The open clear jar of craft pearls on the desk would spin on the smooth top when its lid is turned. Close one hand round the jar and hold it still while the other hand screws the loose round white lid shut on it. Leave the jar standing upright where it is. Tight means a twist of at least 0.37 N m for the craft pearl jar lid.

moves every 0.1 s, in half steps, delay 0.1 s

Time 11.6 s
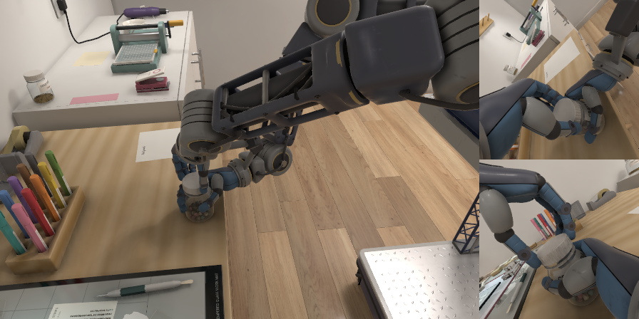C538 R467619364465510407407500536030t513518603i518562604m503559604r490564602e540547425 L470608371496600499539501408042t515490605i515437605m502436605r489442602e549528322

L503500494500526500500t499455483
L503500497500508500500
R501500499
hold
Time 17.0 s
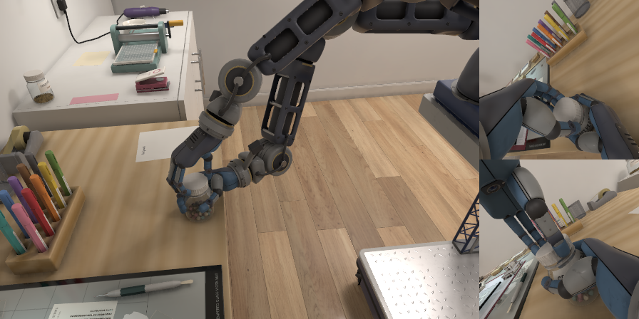C538 R467619364465510407406500535030t513518603i518562604m504559604r490563601e539547425 L468608370499600499591501541043t514490605i517435605m503434605r489440603e562517386

L504502501500580500500t502455482m501516495
L504502501501578499500r501507498e469490330
L506500500503580500500e473516329
R503500500 L506500500503584500500i501528491r501506498
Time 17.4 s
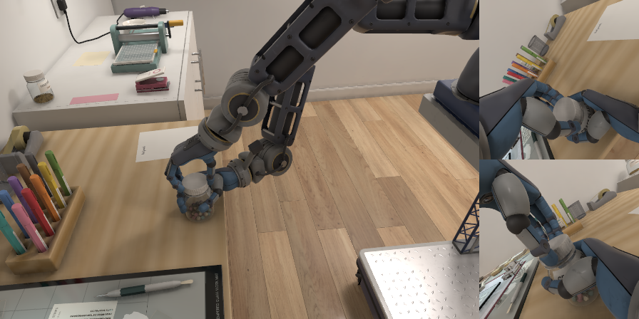C538 R467619364465510407407500536030t513518603i517562604m504559604r489563601e540547425 L469608370499600499599501483042t515489605i516435605m502434605r489441602e555508355

L504500501503590500500
L503498500501594499500e480588390
L503498497501588499500
L504498499503576500500t498456482r501503499
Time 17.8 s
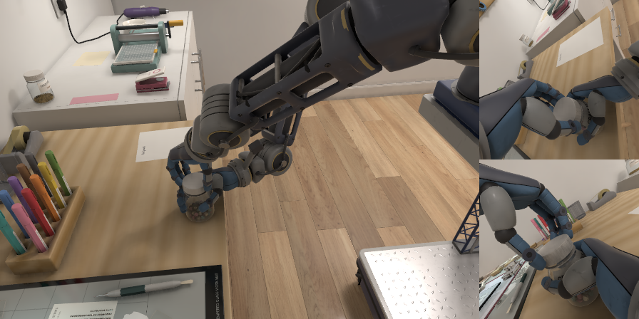C538 R467619364464510407407500536030t513518603i517562604m504559604r489563601e540547425 L469608371499600500569501428042t516489605i517435605m502435605r489442602e551520325

L507498499503562500500r500501500
L507498499500546500500
L506498500500530500500t491457483i501529491
L506498500500516500500t490457483r501499500
